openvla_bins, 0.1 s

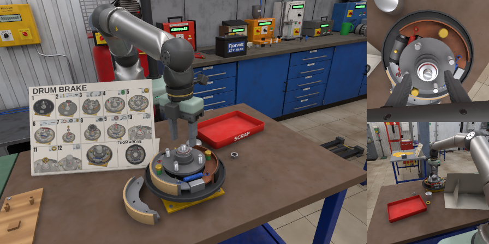R 0 45 643, 6 89 45, 78 24 -58, 53. Camera 487, -6 -89 -44

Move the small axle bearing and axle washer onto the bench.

128 129 127 128 129 130 123
